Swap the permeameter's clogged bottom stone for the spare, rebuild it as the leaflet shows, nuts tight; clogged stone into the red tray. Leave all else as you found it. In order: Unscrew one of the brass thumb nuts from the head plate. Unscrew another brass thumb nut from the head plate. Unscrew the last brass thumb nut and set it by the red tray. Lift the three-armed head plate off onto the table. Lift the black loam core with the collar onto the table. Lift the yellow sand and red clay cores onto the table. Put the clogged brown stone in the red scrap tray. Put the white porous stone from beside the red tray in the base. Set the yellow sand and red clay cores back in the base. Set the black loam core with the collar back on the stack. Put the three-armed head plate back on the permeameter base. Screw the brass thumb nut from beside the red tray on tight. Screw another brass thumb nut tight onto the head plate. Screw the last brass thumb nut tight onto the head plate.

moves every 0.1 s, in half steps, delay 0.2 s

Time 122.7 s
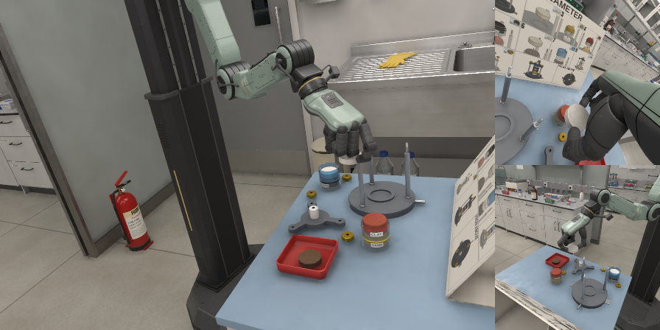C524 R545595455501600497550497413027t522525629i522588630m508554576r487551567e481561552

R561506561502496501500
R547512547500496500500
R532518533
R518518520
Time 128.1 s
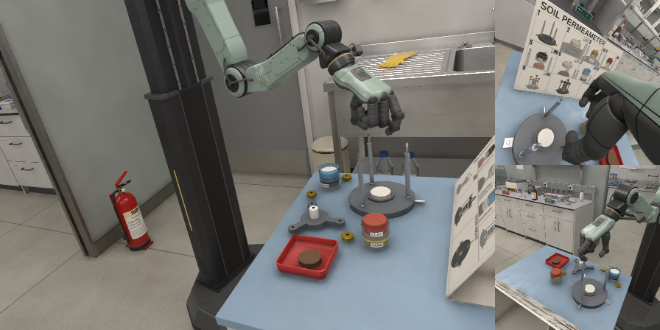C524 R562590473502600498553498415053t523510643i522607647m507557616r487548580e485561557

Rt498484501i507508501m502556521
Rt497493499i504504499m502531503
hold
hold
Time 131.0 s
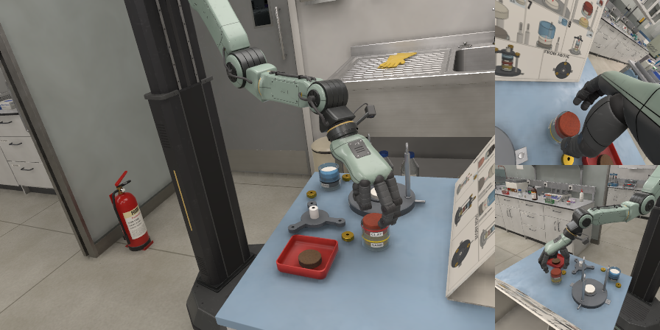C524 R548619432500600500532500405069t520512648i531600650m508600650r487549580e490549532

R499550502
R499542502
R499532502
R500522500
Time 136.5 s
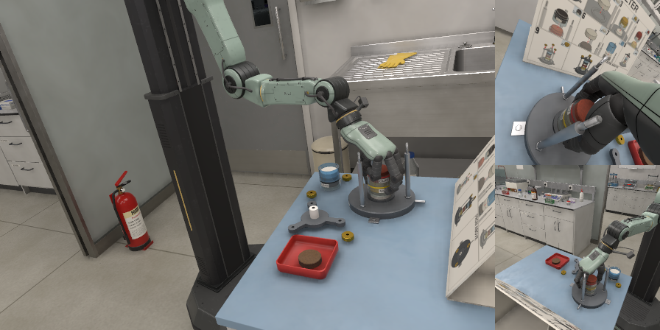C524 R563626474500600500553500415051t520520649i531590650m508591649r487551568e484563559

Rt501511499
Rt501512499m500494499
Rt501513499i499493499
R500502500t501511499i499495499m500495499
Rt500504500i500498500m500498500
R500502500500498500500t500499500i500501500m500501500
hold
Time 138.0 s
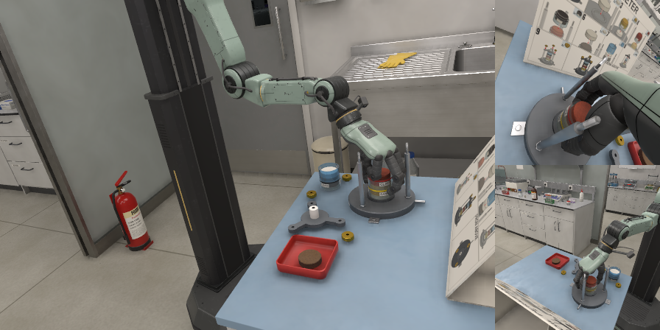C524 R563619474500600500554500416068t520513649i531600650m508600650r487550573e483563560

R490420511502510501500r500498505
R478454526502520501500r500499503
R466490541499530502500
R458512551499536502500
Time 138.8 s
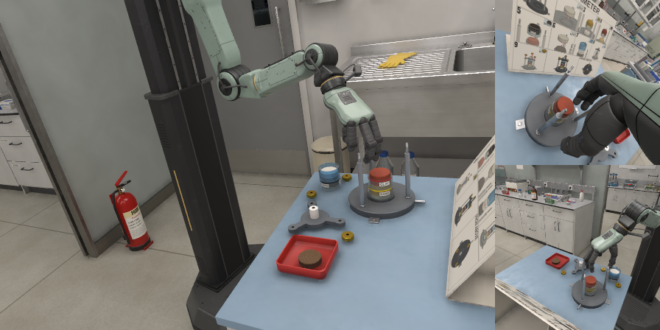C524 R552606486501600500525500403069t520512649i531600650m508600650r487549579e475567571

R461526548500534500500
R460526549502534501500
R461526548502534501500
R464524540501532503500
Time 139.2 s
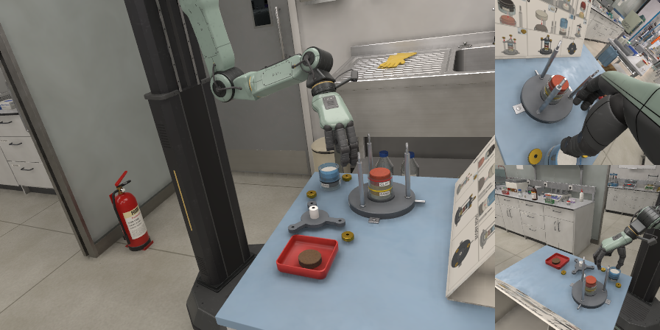C524 R543611497501600499499499400069t520512649i531600650m508600650r487549579e469568578

R470520534501526503500
R484510520500514500500
R495504507
hold
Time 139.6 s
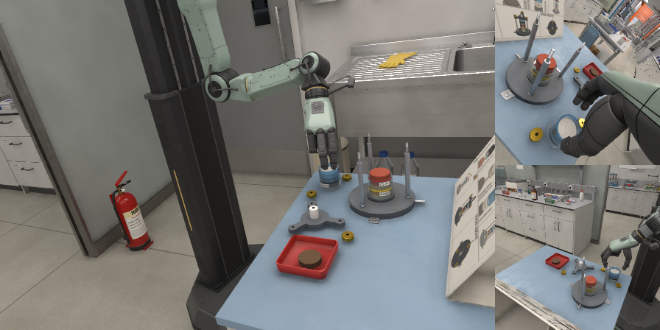C524 R536616505500600500477500403069t520512649i531600650m508600650r487549579e465568581

hold
R500522500502500501500
R500544500
R500558500
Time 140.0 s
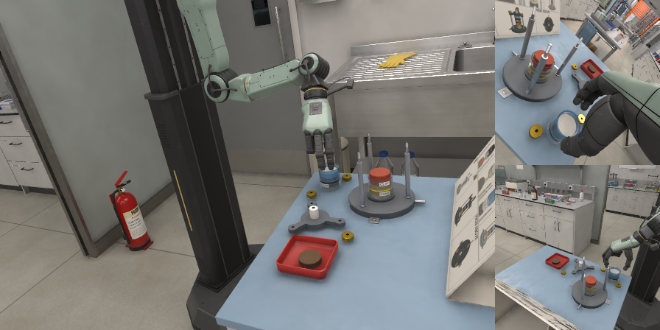C524 R536620506500600500477500403069t520512649i531600650m508600650r487549579e465568581

R501558498
R500548500
R500534500
R500516500
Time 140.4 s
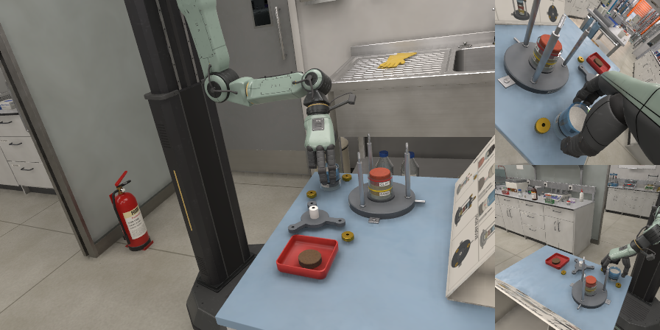C524 R536631505500600500477500403069t520512649i531600650m508600650r487549579e466568581

R500504500
hold
Rt500503500i500497500m500496500
Rt500507500i500493500m500495500
Rt500510500i500495500m500495500
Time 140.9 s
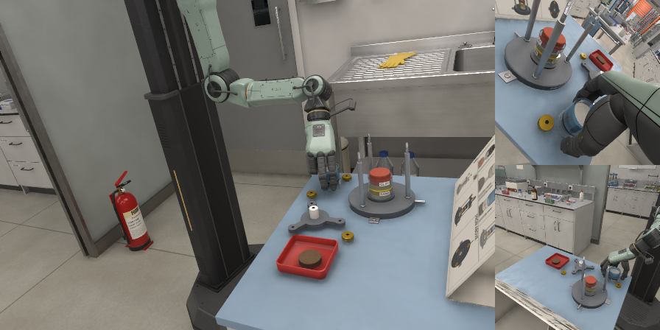C524 R536632505500600500477500403068t520512649i531600650m508599650r487549579e466568581

Rt500504500i500495500m500495500
Rt500503500i500496500m500495500
Rt500504499i499496499m500497499
Rt501524495i499488498m500489497r500500497
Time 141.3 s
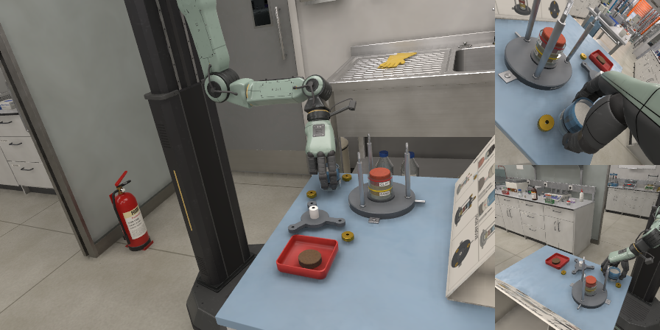C524 R536632505500600500477500403054t520519649i531592650m508593650r487549579e466568581

Rt503541488i498481496m499482494r500500496
Rt503541488i498480496m499481494
Rt503536490r500500497
Rt503529493i498483497m500484496r500500497
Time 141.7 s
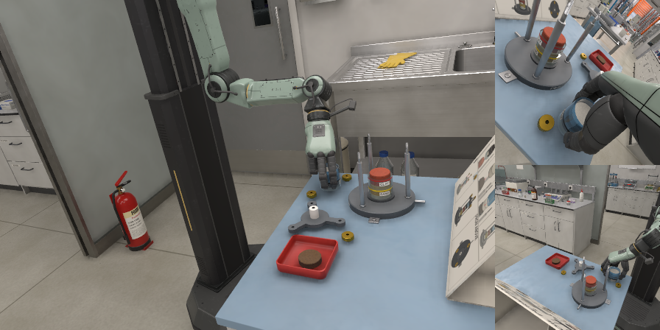C524 R536632505500600500477500403050t519523648i531591650m507592649r487549576e466568581

Rt502523495i499487498m500487497r500500497
Rt502516497i499491499m501491498r500501497
R500490500t501510499i499494500m501494499r500501497
R500476500500498500500t501507499i499495499m501495499r500501497
R507458494500490500500t500506500i499496500m500496500r500501497
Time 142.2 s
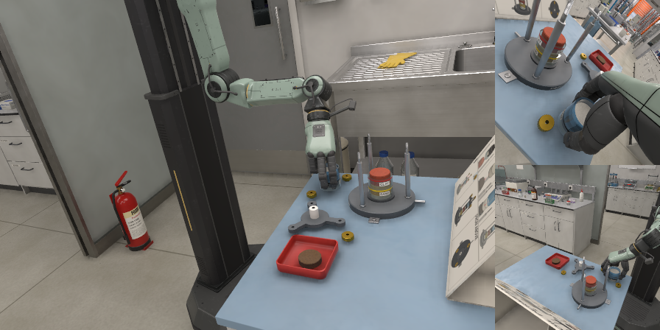C524 R536632505500600500477500403051t520522648i531591650m508592650r487549572e465568581

R514438484500480500500t500506500m500497500
R523424472500472500500t501509499m500496499r500501499
R531420462500468500500t501512498i499495499m500495498
R538418454500466500500t501510498r500501499
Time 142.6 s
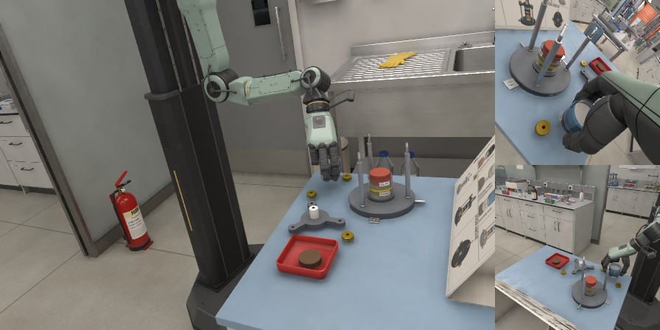C524 R539619502500600500490500400052t519520649i531591650m508592650r487550569e466568580

R541418451500464500500t501509499m500496499
R542420449500464500500t501511498m500495499
R543424448500466500500t501516498i499492499m500493499
R545428446500466500500t501518497m500492498
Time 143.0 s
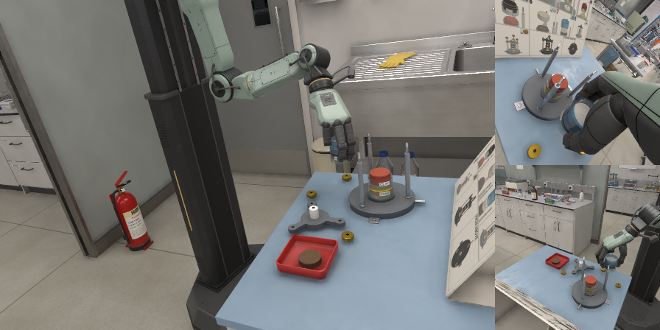C524 R546604493500600501514501401052t520520649i531591650m508592650r487551568e474567573

R548432445500466500500
R545444446498470499500t501516498
R542464449498474499500t501514498
R532490460501478498500i499493499m500493499
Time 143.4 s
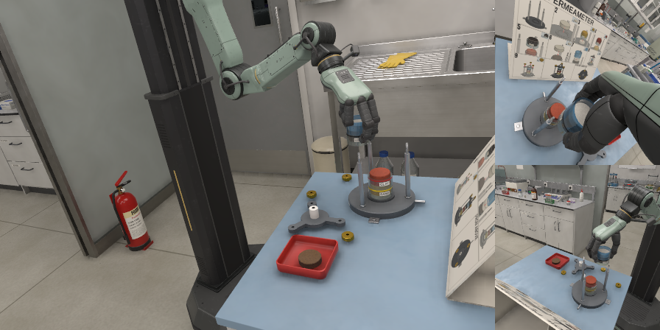C524 R558587480499600500541501409051t520521649i531591650m508592650r487551568e484563561

R519512477501484498500t501512498m500494499
R508520490498490499500i500494499
Rt500511499m500495499
R499502502t500510499
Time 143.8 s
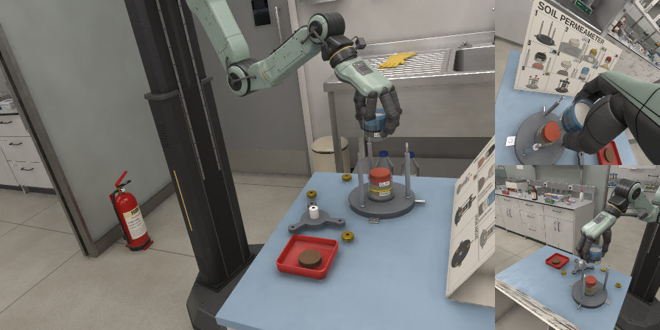C524 R563588473499600500553501415051t520521649i531591650m508592650r487551568e488560555

hold
Ri499495500
R500506500t501510499
R500522500
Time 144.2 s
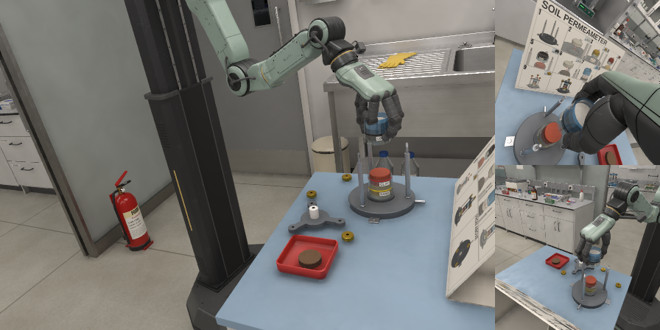C524 R563589474499600500553500415052t519520649i531591650m508592650r487551568e487561556

R499538502
R499552502t501508499i499496499m500496499
R500556500t501507499m500497499
R500554500501500498500i499497499r500500501
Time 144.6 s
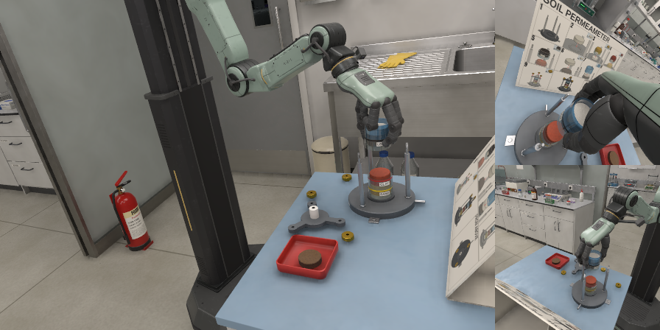C524 R563595474499600500553500415052t519520649i531591650m508592650r487551568e486561557

R500546500t500508499i499496499m500496499
R499538502t501512498i499494499m500495499
R499528502498500499500t501516497i499492499m500493498
R500520500t501517497m500492498r500500499
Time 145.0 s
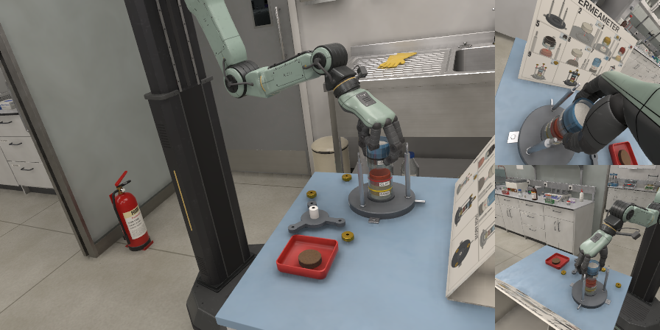C524 R563607474500600501553501415052t520520649i531591650m508592650r487551569e484562558

R500516500
R498516499
R497512501t500515498
hold
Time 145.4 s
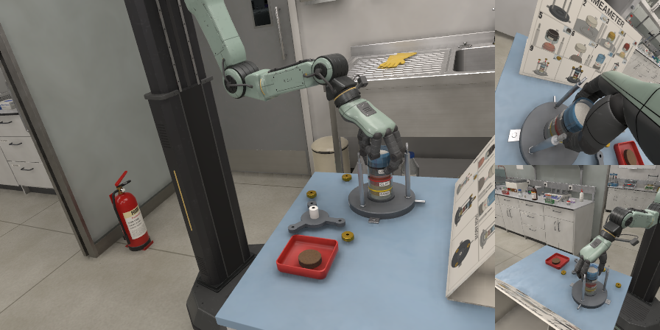C524 R563612474500600500553500415051t520521648i531591650m508592650r487551568e484562559

hold
R500502500t500514498m500493499
Rt501513498i500493499
Rt500507499i500497499m500497499
R500502500500498500500t500501500i499500500m500500499
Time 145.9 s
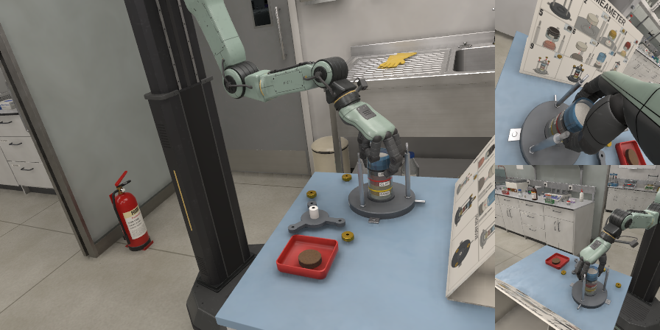C524 R563613474500600500553500415051t520521649i531591650m508592650r487551568e484562559

Rt500499500i499501500m500501500
hold
Rt500499500i500501500m500501500
Rt500499500i500501500m500501500
R500490500t500495500i500505500m500505500r500500501
R500470500t500493500i500507500m500507500r500498505
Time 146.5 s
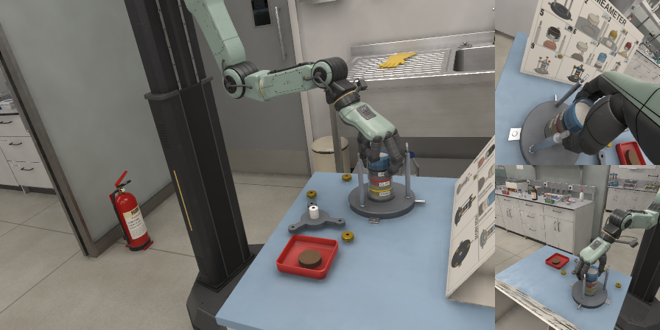C524 R563613474500600500554500416055t520519649i530593650m508593650r487551568e484563559

R500446500t500494500r500499506
R500424500t500497500i500503500m500502500r500499506
R481420495r500499506
R448432485502502501500r500499506
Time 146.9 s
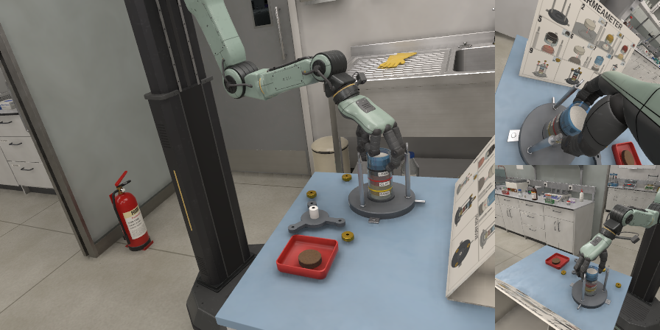C524 R562604474500600500554500416068t519513649i530599650m508600650r487550573e484562558

R421450477502506501500t500505500i500496500m501497500r500499505
R407466474500506500500t500509500i500493500m501494500
R403484475501506503500t500512500i500490500m500491500
R403502473501506503500t500511500i500489500m500489500
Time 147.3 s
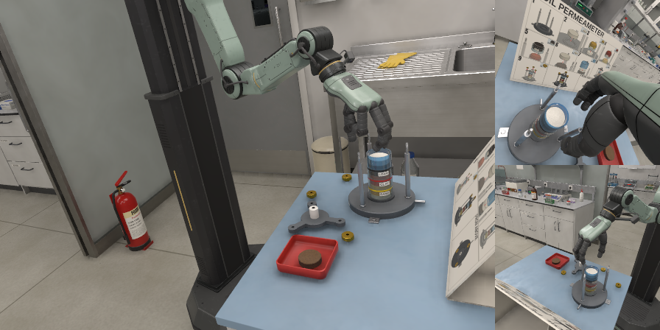C524 R550591470501600500552499414065t520514649i530598650m508598650r487549579e479563558

R407522474500506500500t500510500i500489500m500489500
R415544477500506500500t500503500i500498500m500498500r500500499
R430564481499506502500t502522495i499489498m499490497r500500497
R448578485499506502500t500499500i500498500m500498500r500499500
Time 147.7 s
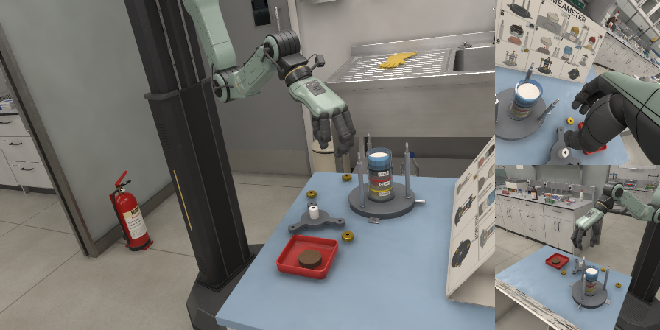C524 R530593465501600500548499412039t520527649i531585650m508585650r487549580e472565561

R465584491t500500501i500497500m500496500r500500501
R479580494499504502500t500509498i500495499m500495499r499500500
R488570498499506502500t499498501i500501501m500500501r500500501
R496556500i500501501m500501501
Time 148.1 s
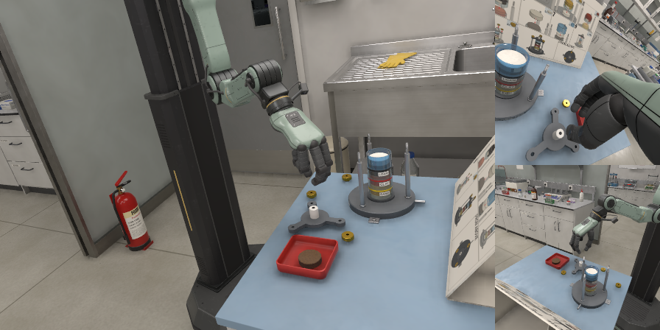C524 R519610462500600500545500411031t520531649i530581650m508582649r487548579e468566565

R499536502498502499500
R500516500
hold
hold
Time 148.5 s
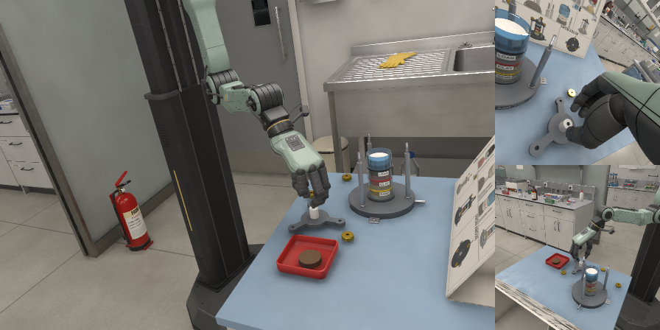C524 R518620462500600500543500410031t519531649i530581650m508581650r487548580e467567566

hold
R501520503
R501538503
R499542502
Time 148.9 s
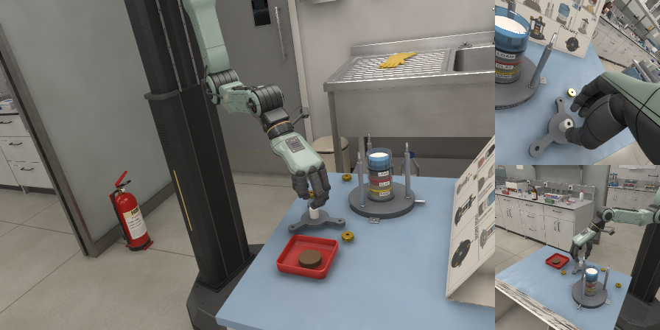C524 R518622462500600500543500410031t519531649i530581650m508582650r487548580e467567566

R500532500
R500518500
hold
hold
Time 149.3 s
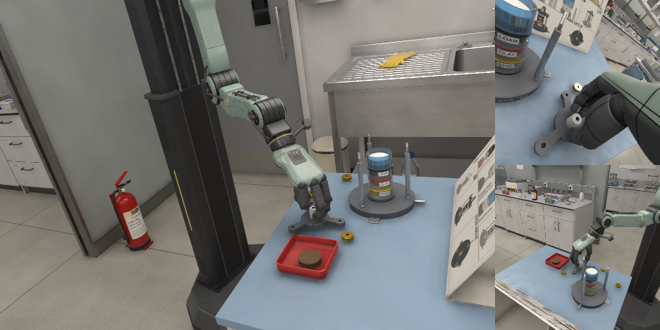C524 R518629462500600500543500410031t519531649i530581650m508582650r487548580e467567566

Rt501503500i500497500m500498500
Rt501507500i500493500m500495500
Rm500495500
Rt500506500i500493500m500495500
Rt500504500m500495500
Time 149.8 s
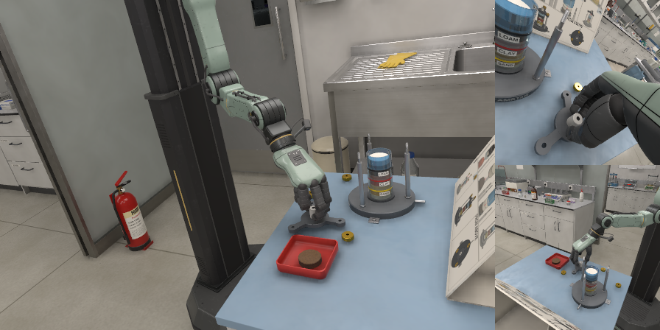C524 R518629462500600500543500410021t520536649i530576651m508578650r487548580e467567566

Rt500504499i500497499m500498499r500500499
Rt501515495i499492497m500494497r500500497
Rt501516495m500494497r500500496
Rt501513496m500495498
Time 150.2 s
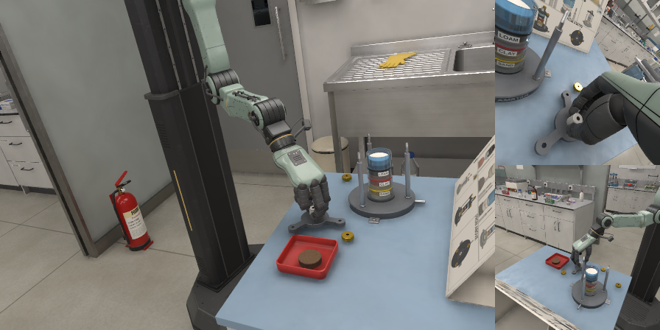C524 R518629462500600500543500410014t520540649i531572650m508574649r487548579e467567566

Rt502513495i499492497m500494497r500500496
Rt502515495i499491497m500493497
Rt502514496m499493498r500500497
Rt502516495i498491497m499493498r500501497
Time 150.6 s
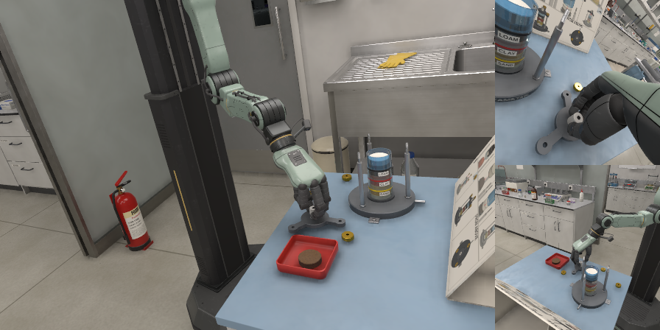C524 R518629462500600500543500410012t520541648i531571650m508573649r487548574e467567567

R500496500t502517495m499492497r500501497
R500484500t502516495m500493497r500501497
R500468500t502515495m500494497r500501497
R502448501500498500500t502514496m500494498
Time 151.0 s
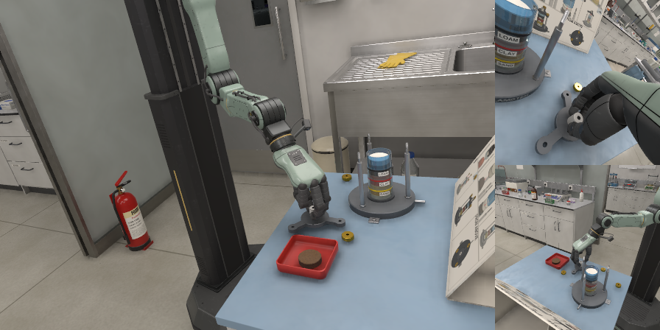C524 R518627462500600500543500410012t520541648i531571650m508573649r487549570e467567567

R506430502r500501498
R513414505502496501500t502516495r500502499
R521408506502496501500t502518494i498490497m500493497
R533408508500496500500r500501499
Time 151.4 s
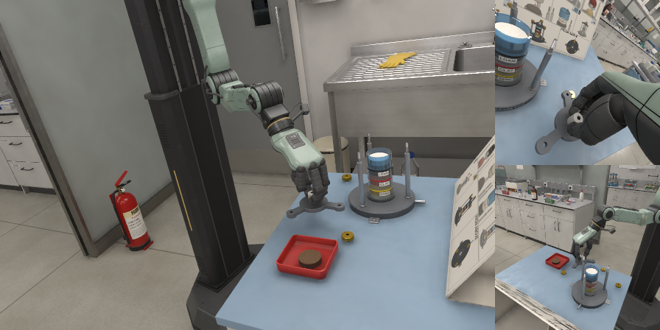C524 R520611463500600500545500410012t520541648i531571650m508573649r487551568e468567566

R545412510500496500500t502517495
R558418515502496501500t502515495i498491497
R568428517502496501500m500494497
R578440520t502513496i499492497m500495498
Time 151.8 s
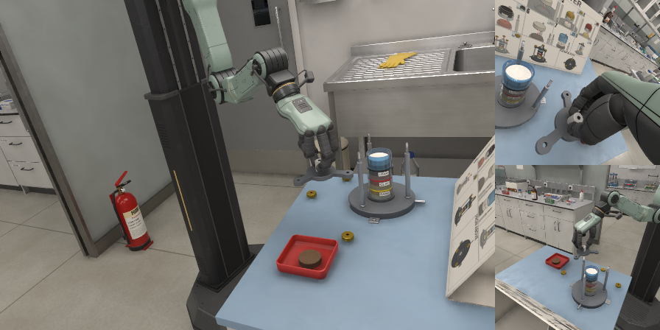C524 R531592465500600500547500412012t520541648i531571650m508573649r487552567e472565561

R583452522500496500500t502512496
R587468524
R585480523503496499500
R575492521t502514496
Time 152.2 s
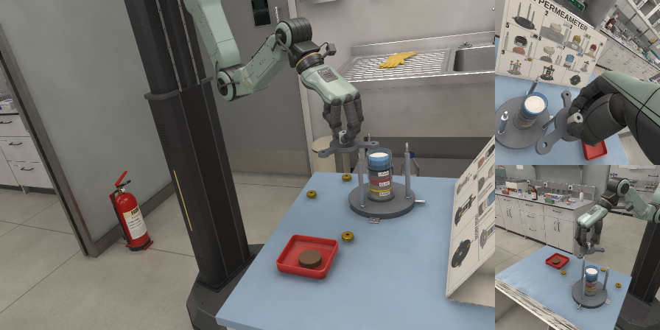C524 R547584470500600499549500413012t520541648i531571650m508573649r487552567e481562557

R564502517501498498500t502516495i498491497m500493497
R545512512498498499500t502517495
R529514508
R513510505501498498500
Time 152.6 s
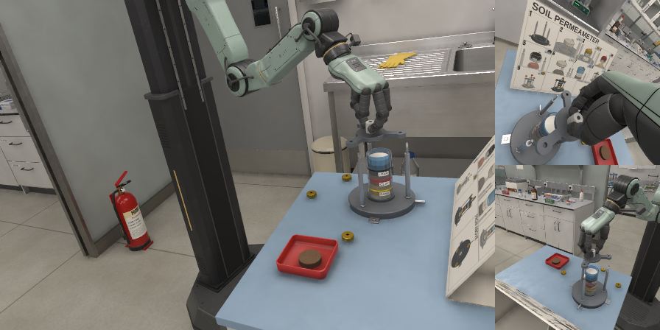C524 R561584473500600500550500414012t520541648i531571650m508573649r487552567e487560555

Rt502516495
R498500499t502514495m500494497
Rt502514496i498492498m500494498
Rt502513496m500495498
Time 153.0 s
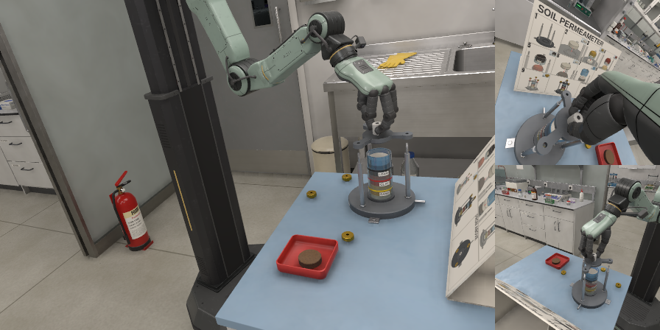C524 R562586474500600500551500414012t520541648i531571650m508573649r487552567e488560555

Ri498492497
R499504502500502500500i498492497
R499510502499504502500t502511497
R499516502499504502500m500495498
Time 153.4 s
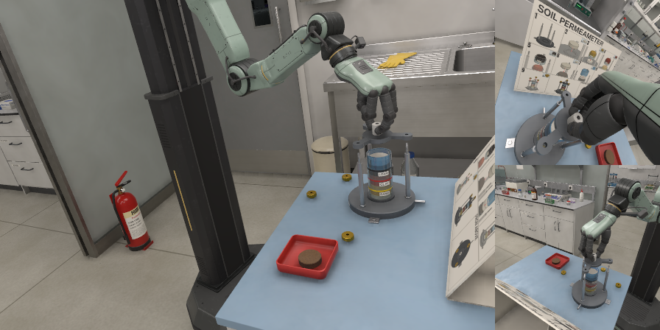C524 R562587474500600500550500414012t520541648i531571650m508573649r487552567e488560555

R499518502t502512497
R501518503
R502516501
R500518500
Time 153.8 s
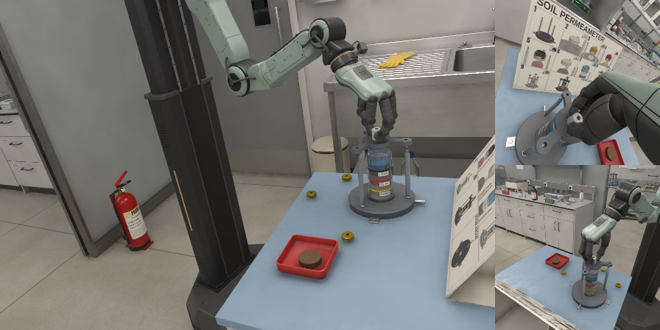C524 R562590474499600500549500413013t520540649i531571650m508573649r487552567e487561557

R498518499t502511497i499493498m500496499
R499518502t502510497i499494498
R499516502m500497499
R500512500t502508497
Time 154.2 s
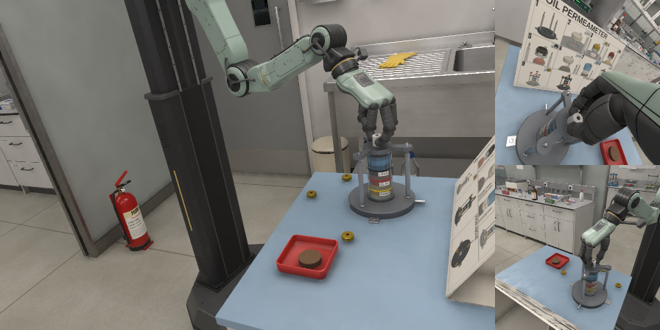C524 R562594474499600500549500413013t520540649i531571650m508573650r487552567e486561557

R500506500t502508498
hold
Rt502512497i498493498m500496498
Rt502514496i498492498m500495498
R499502502t501507498i499496499m500497499
R500502500500498500500t500499500i501500500m500500501
Ri500501500m500501500
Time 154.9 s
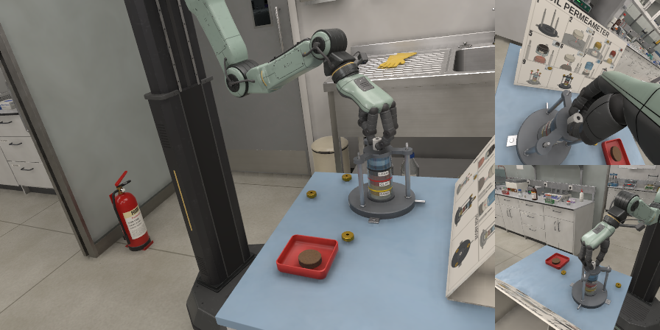C524 R562596474500600500549500413013t520540648i531571650m508573649r487552567e486562558

R500502500500502500500t500499500m500501500
Rt500499500i500501500m500501500
R500500500500498500500t500499500i500501500m500502500
R499488502t500495500i500506500m500505500r500500501
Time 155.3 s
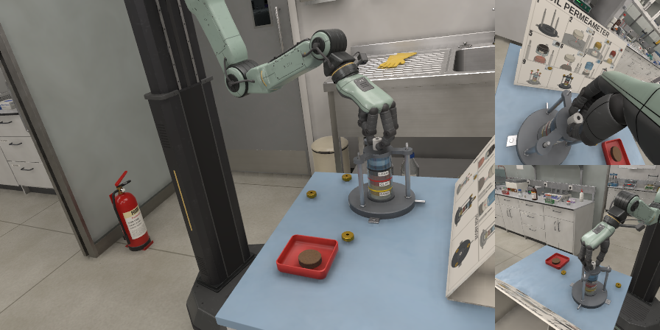C524 R562596474500600500549500413016t520538649i531573650m508575650r487552567e486562558

R500468500t500492500i500510499m500509500r500498506
R492458488500496500500t500493500i500508499m500507500r500497508
R475458469500488500500t500496500i500504500m500503500r500497508
R457480448500482500500t500499500m500499500r500499506
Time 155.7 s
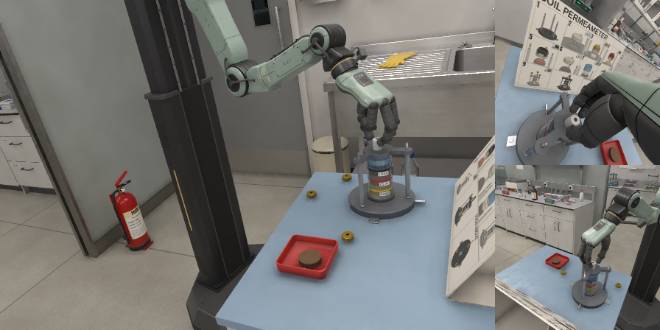C524 R562591474500600500551500414031t520532649i531581649m508582650r487550572e486561556

R446508433500478500500t500498500i500501500m500501500r500500504
R440534427502478501500r500500503
R441548429500478500500
R446556433498476499500
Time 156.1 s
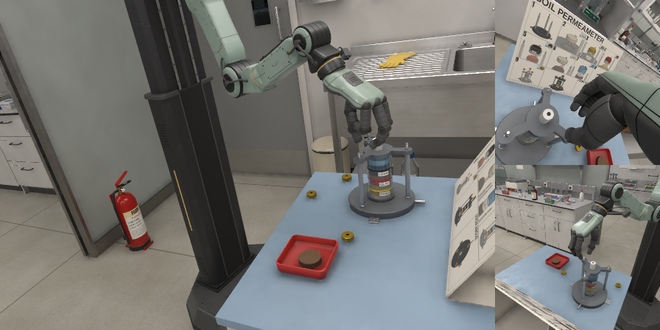C524 R549593458499600500565501424035t519529649i531583650m508584650r487548579e483559549

R450564439498476499500
R452570444500476500500
R457576450500478500500
R467576458499480497500
